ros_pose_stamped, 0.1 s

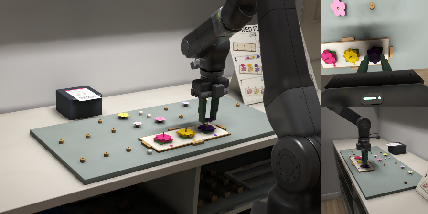R 349 -407 66, 0 0 -100, -62 -78 0, 34. Base. Camera 119 992 597, 25 -91 -34, -96 -28 5
pose: {position: {x: 0.3493, y: -0.4068, z: 0.0658}, orientation: {x: -0.944, y: 0.329, z: 0.001, w: 0.001}}
gripper: {position: 0.0341}
base: {forward: 0.0000, left: 0.0000, turn_left: 0.000}

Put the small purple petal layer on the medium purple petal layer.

pose: {position: {x: 0.3487, y: -0.4069, z: 0.0593}, orientation: {x: -0.945, y: 0.328, z: 0.000, w: 0.001}}
gripper: {position: 0.0315}
base: {forward: 0.0002, left: 0.0001, turn_left: 0.000}
